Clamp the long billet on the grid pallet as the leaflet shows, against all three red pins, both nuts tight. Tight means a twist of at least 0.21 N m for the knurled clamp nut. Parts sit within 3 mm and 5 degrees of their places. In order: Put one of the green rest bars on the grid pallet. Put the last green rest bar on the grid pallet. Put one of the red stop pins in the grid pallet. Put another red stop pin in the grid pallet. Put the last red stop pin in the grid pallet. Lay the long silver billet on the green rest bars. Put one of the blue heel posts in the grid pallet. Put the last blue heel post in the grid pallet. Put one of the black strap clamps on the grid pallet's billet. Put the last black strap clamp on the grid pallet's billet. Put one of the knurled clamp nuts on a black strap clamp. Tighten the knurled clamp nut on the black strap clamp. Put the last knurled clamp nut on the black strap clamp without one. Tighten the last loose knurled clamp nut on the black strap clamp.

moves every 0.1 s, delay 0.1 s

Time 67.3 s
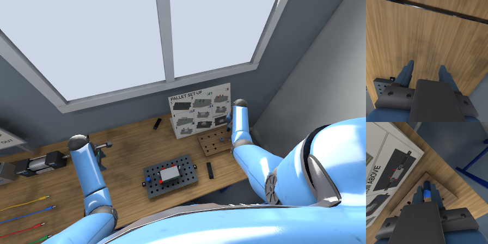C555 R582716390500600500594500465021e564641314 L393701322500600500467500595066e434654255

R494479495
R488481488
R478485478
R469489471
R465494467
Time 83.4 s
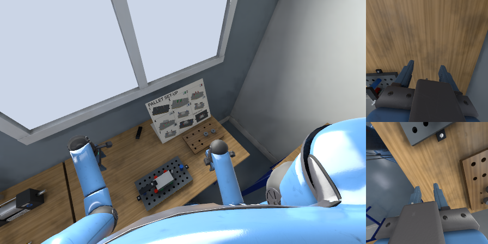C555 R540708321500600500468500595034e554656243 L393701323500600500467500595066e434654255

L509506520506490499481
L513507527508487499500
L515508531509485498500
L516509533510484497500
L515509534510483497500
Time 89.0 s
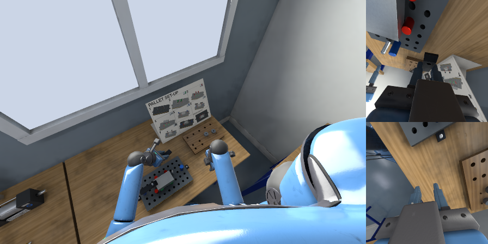C555 R541708321500600500468500595034e555656242 L481701331544579542431501572025e447658227

L536488464502514498500
L530492471502511497500
L522496480502508497500
L512498490
hold
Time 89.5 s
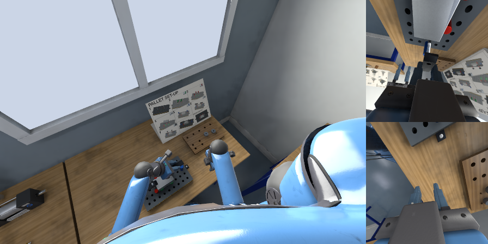C555 R540708321500600500468500595034e555656243 L495698318553577536445500583025e444657220

L500499500
hold
L500500499
L500504499500501500500
L500509499
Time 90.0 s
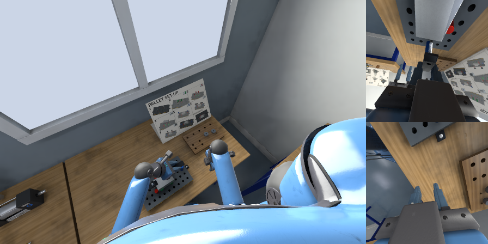C555 R541708321500600500468500595034e555656243 L495699318554577535445500584025e444657219

L499511500
L499511500
L500512500
L500514500
L500512500
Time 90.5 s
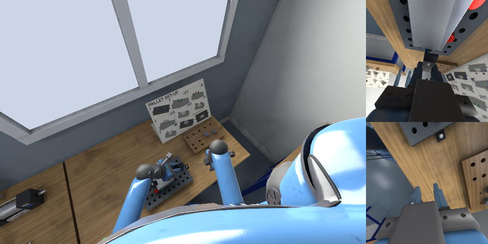C555 R541708321500600500468500595034e555656242 L495705318554577535445500584025e444657219

L500508499
L500504499
hold
hold
L500501500500500500514
L500501500500500500509
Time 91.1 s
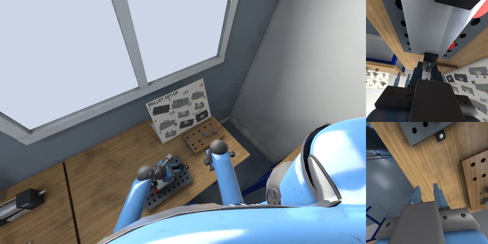C555 R541708321500600500468500595034e555656243 L495708318554576535445500584025e444657220

hold
hold
hold
hold
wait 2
R500501515500500500516 L495487496499500502500
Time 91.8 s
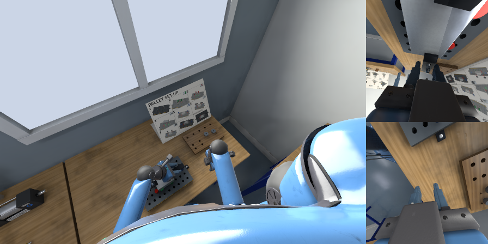C555 R541708321500600500468500595034e555656243 L495708318554576535445500584034e444657220

R500503532500499500500 L488476493497500504500
R501504544 L474476491495500507500
R501505550500499500500 L461483490494500509500
R500505553500498500500 L452493492493500510500
R500504553 L447502494493500510500
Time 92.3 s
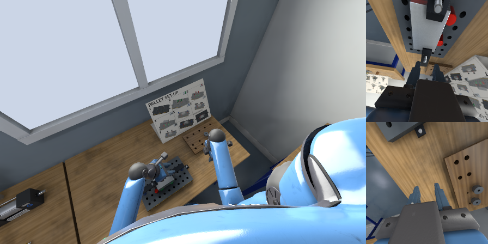C555 R541710342500600500466500594050e551658266 L482698313545584529445500584034e446656217

R500504553501499500500 L445505495494500509500
R501505552501498500500 L445505494494500509500
R501505551 L445504493494500510500
R501504550500499500500 L445502492493500511500
R500503540 L445501492493500511500
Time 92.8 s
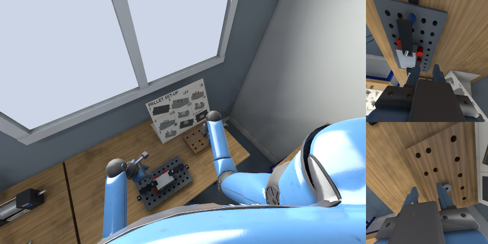C555 R541713368499600500464500593050e549654288 L455700310531593520445500584034e450657220

R500502528501499500500 L444501492493500511500
R500501514 L444502492493500510500
L444503493493500510500
L445503493493500511500
L447502492494500511500
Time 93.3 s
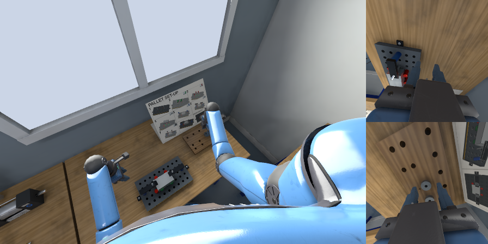C555 R541714381499600500462500593050e548649301 L425701306514599508445501584034e449658229

L457501494495500509500
L469500496496500507500
L483499498497500504500
hold
L500500499
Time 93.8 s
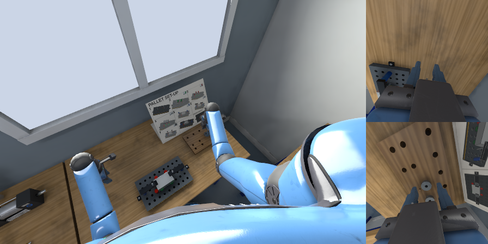C555 R541714381499600500462500593050e548649301 L405702303501600499445501583034e445658236

hold
hold
hold
R501509500
R502517499
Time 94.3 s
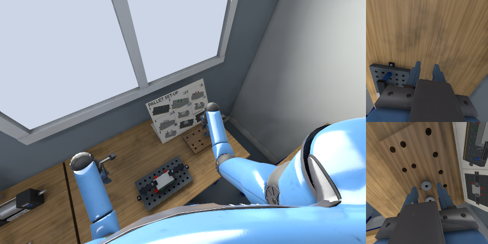C555 R541714381499600500462500593050e548649302 L405702303500600499445501583034e445658236

R501518499
R501515499
R500511499
R500506500
hold
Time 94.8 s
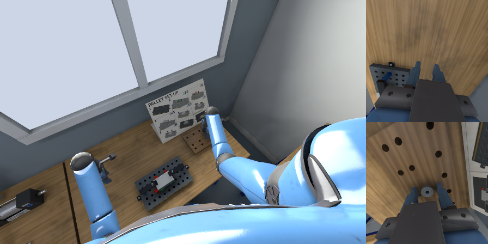C555 R541723380499600500462500593050e548648302 L405702303500600499445501583034e445658236

hold
R500500500500500500460
R500500500500500500460
R500500500500500500460
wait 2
R500499500500500500465
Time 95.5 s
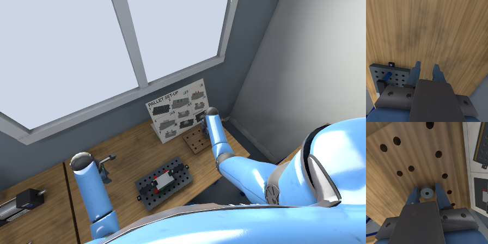C555 R541723381499600500462500593035e548648302 L405702303500600499445501583034e445658236

hold
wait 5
R501499499
hold
hold
hold
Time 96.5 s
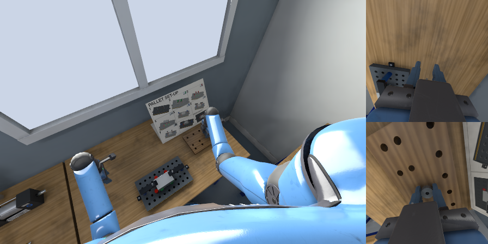C555 R542723380499600500462500593029e548648302 L405702303500600499445501583034e445658236

R495491494500496500500
R488483487500490500500
R477483476500483500500
R469486467500476500500
R465487462500473500500
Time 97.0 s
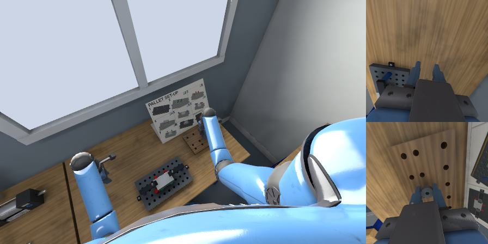C555 R534717373500600500445500583029e547651295 L405702303500600499445501583034e445658236

R464487461500472500500
R464488461499472500500
R464488461499472500500
R463488461499472501500
R463488462499472501500
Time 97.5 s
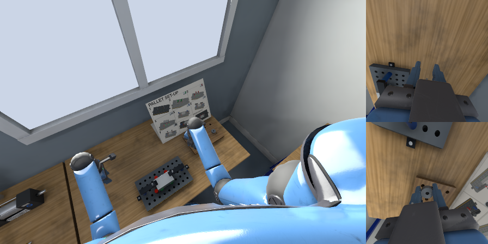C555 R513709349500600500408500539029e545656276 L405702303500600499445501583034e445658236

R463488461499471500500
R464488461500471500500
R464487461500472501500
R463487461499472501500
R463488461499471500500
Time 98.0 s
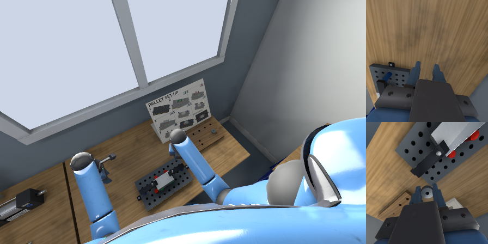C555 R493702328500600501401500486029e545657269 L405702303500600499445501583034e445658236

R463490461499471500500
R463494461499472500500
R462497460499471501500
R462498460499471501500
R464498462499472500500
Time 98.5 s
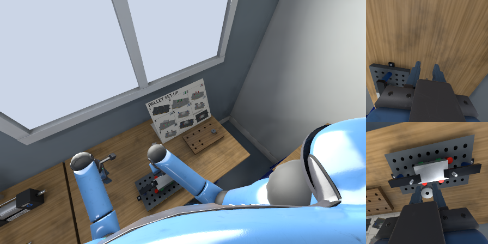C555 R475699309500600500420500441029e542657268 L405702303500600499445501583034e445658236

R470500469499477500500
R478502478499484501500
R489502488499492501500
R497501496
hold
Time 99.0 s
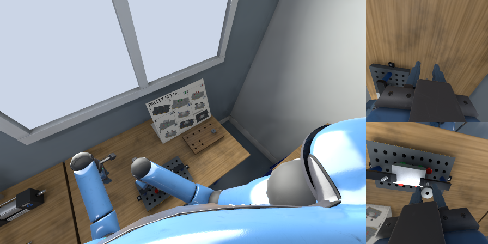C555 R464699296500600499441500419029e537656268 L405702303500600499445501583034e446658236

R500500500500500500500
hold
hold
hold
R499500501
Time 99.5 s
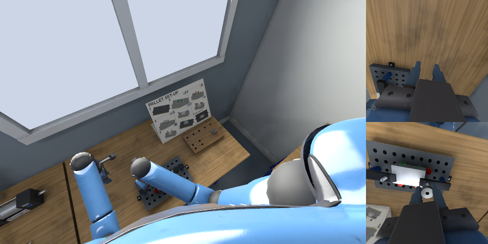C555 R463700296500600499441499419029e536656268 L405702303500600499445501583034e446658236

hold
hold
hold
R500503499
R501508498
R501510499
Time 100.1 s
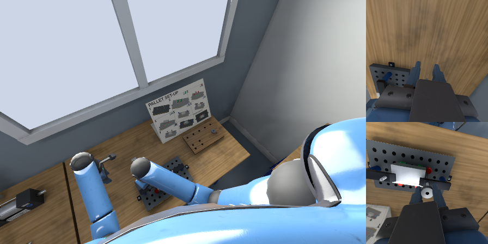C555 R463701296500600499441499419029e537656268 L405702303500600499445501583034e445658236

R501509500
R501508500
R500506500
R500503500
R500501500
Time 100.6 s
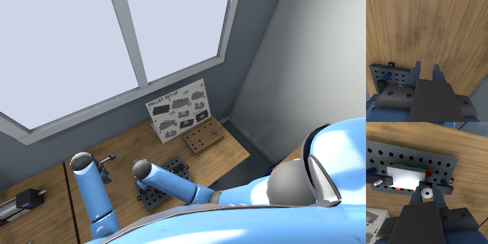C555 R463705296500600499441499419029e537656268 L405702303500600499445501583034e445658236

hold
hold
R500501500500523500500
R500501500500546500500
R500501500500554500500
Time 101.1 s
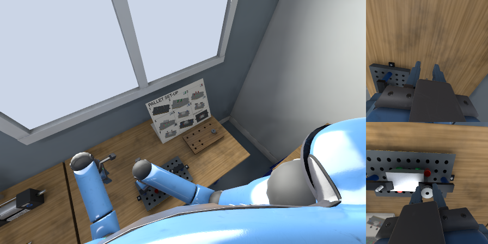C555 R463705296500600499424499435029e537656268 L405702303500600499445501583034e445658236

R500501500500555500500
R501501500500555499500
R501501500500555499500
R501501500500555499500
R501501500500554500500
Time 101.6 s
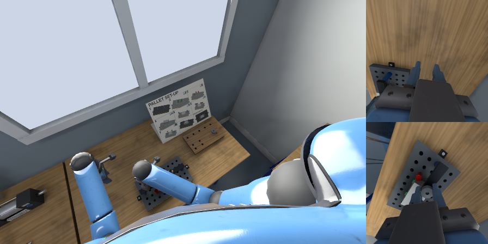C555 R463705296499600500405499532029e537657267 L405702303500600499445501583034e446658236

R501501500500554500500
R502500500500554499500
R502500500500555499500
R502500500500555500500
R502500500500554500500
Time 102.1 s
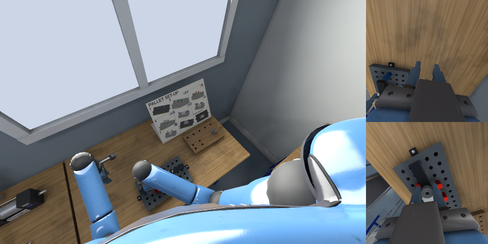C555 R463705296499600501480499598029e538657267 L405702303500600499445501583034e446658236

R502500499499554500500
R502500499499555500500
R502500499500555499500
R502500499500554499500
R501500499500554500500
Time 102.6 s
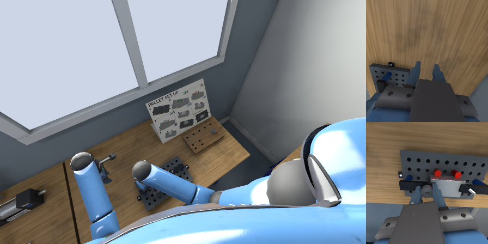C555 R463705296500600501580500559029e537656267 L405702303500600499445501583034e445658236

R501500499500555500500
R501500499500555500500
R501500499500554500500
R501500499500554500500
R501500499500554500500
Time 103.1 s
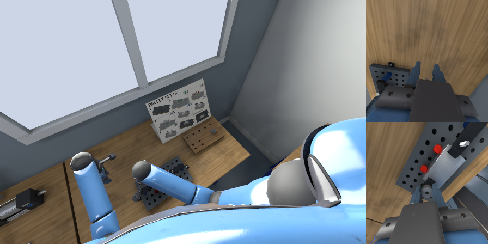C555 R463705296500600500592500461029e537656267 L405702303500600499445501583034e446658236

R501500499500555500500
R501500499500555500500
R501500499500554500500
R501500499500554500500
R501500499500551500515
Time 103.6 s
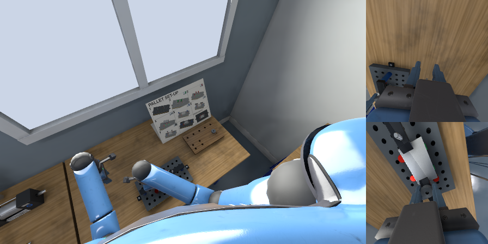C555 R463705296500600500513500401029e537656267 L405702303500600499445501583034e446658236

R501500499500531500509
R501500499500511500500
hold
hold
hold
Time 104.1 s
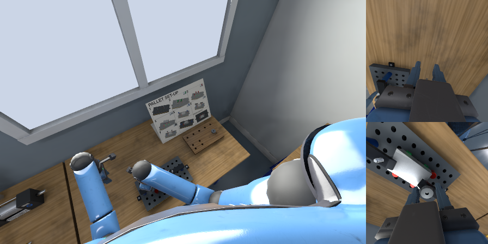C555 R463706296500600500484500401038e537656268 L405702303500600499445501583034e445658236

hold
hold
R500500500500476500500
R501500500500453500500
R501499500500446500500
R500499500500446500500
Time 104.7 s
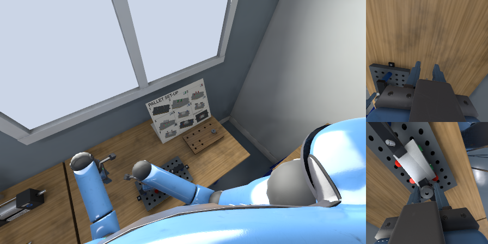C555 R463706296500600500529500404038e537656267 L405702303500600499445501583034e445658236

R500500500500445500500
R500500500500445500500
R500500500500446500500
R500500500500446500500
R500500500500445500500
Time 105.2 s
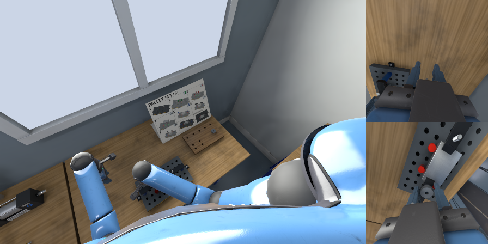C555 R463705296500600500597500477038e537657267 L405702303500600499445501583034e445658236

R500500500500445500500
R500500500500446500500
R500499500500446500500
R500499500500445500500
R500500500500445499500
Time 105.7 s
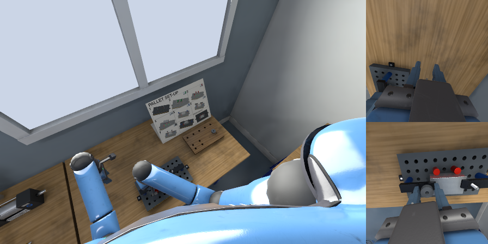C555 R463705296499600500561500579038e537657267 L405702303500600499445501583034e445658236

R500500500500445499500
R500500499500446500500
R500500500500446500500
R500500500500445500500
R500499500500445500500
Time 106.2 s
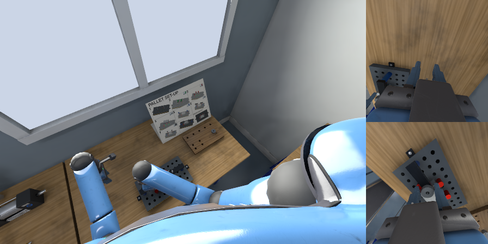C555 R463706296500600500462500592038e537656267 L405702303500600499445501583034e445658236

R501499500500446500500
R500500500500446500500
R500500500500445500500
R500500499500445500500
R500500499500446500500
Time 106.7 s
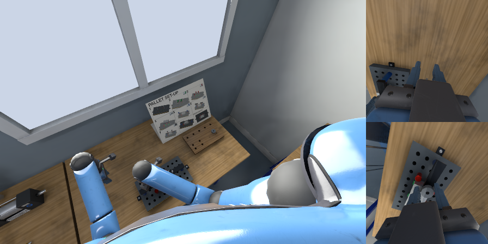C555 R463705296500600500401500514038e537656267 L405702303500600499445501583034e445658236

R500500500500445500500
R500500500500445500500
R500500500500446500500
R500499500500450500500
R500499500500468500500
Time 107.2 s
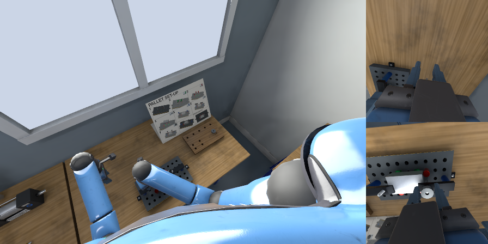C555 R463706296500600500429500429038e537656267 L405702303500600499445501583034e445658236

hold
hold
R501500500500500500462
hold
hold
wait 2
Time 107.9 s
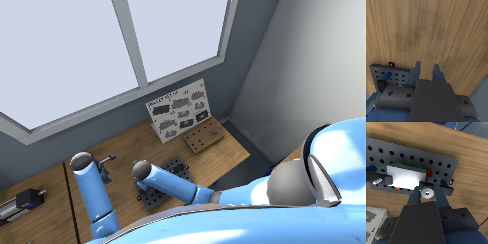C555 R463705296500600500444500417033e537656267 L405702303500600499445501583034e445658236

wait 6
R501500500
hold
hold
R501500500500523500500
R501500500500547500500
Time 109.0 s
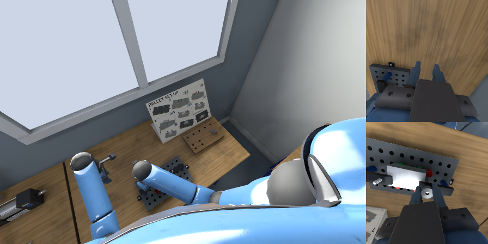C555 R464705296500600500433500425029e538657267 L405702303500600499445501583034e446658236

R501500500500555500500
R501500500500555500500
R501500501500555500500
R501500501500555500500
R502500501500555500500
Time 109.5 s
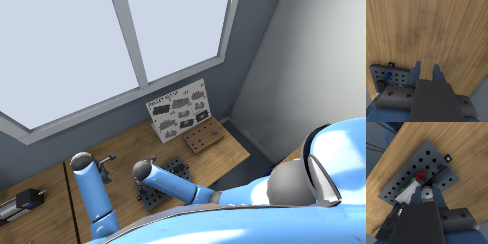C555 R463706296500600500400500509029e538657267 L405702303500600499445501583034e446658236

R502500501500555500500
R502500501500555500500
R503500500500555500500
R502500500500555499500
R502500500500555499500
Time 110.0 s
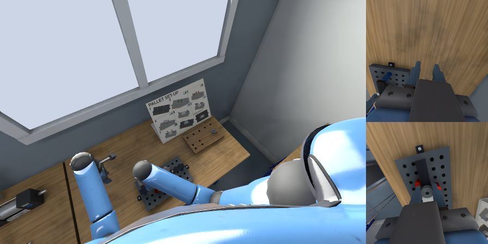C555 R463706296499600500458499591029e538657267 L405702303500600499445501583034e446658236

R502500500500555500500
R503500500500555500500
R503499499500555500500
R503499499500555499500
R502499499499555499500
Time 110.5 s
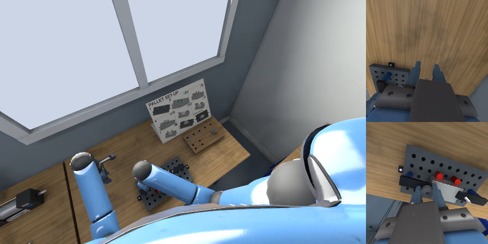C555 R464706296500600501557500582029e538657267 L405702303500600499445501583034e446658236

R502499499500556500500
R502499499500555500500
R502499499500555500500
R502499499500555500500
R502499499500555500500
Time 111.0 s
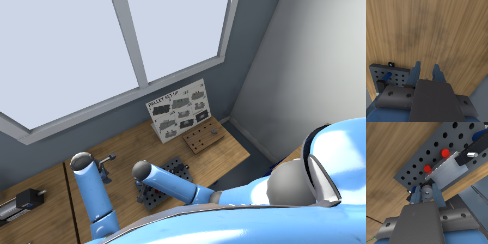C555 R463706296500600501600500492029e538656267 L405702303500600499445501583034e446658236

R502499499500555500500
R502499499500555500500
R502499499500556500500
R502499499500556500500
R502499499500555500500
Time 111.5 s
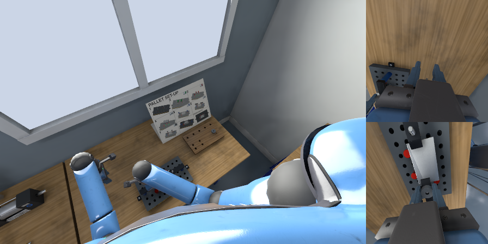C555 R463706296500600500534500406029e538656267 L405702303500600499445501583034e446658236

R502499499500551500514
R502499499500532500509
hold
R502499499500502500500
hold
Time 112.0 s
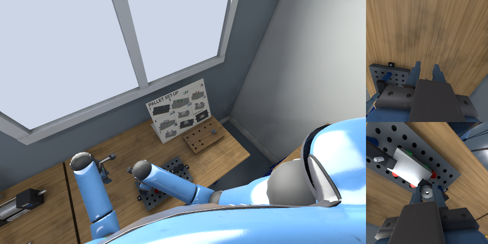C555 R464706296500600500485500401038e538657267 L405702303500600499445501583034e446658236

hold
hold
hold
hold
hold
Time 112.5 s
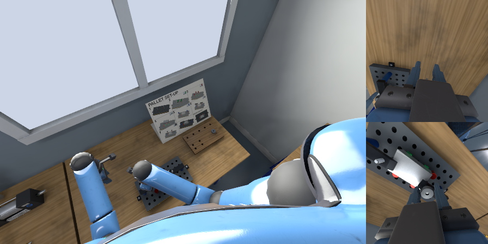C555 R464706296500600500485500401038e538657267 L405702303500600499445501583034e446658236

R500499500500477500500
R500499500500454500500
R500500500500446500500
R500500500500445500500
R500500500500445500500
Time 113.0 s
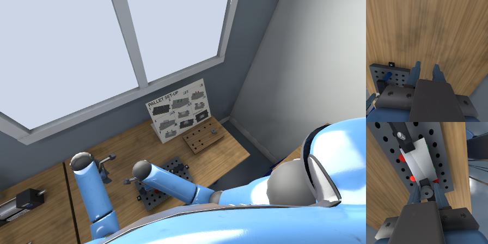C555 R464705296500600500557500418038e537657267 L405702303500600499445501583034e445658236

R500500500500445500500
R500500500500446500500
R500500500500446500500
R500500500500445500500
R501500500500445500500
